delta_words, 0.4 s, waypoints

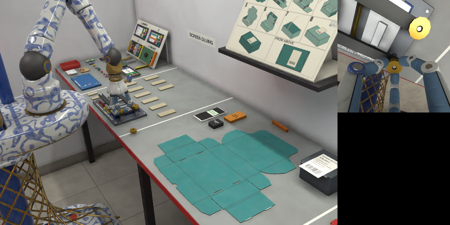R -276 745 1467, -1 100 0, 46 1 -89, 23, tips 0 -19 146, 18 8 146, -16 12 146. Base. Camera 808, -3 47 88, 100 7 0

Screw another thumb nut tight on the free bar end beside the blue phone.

R up 1 near 1 cw 18 close 16t501514493i478498489m513484490 B500500500
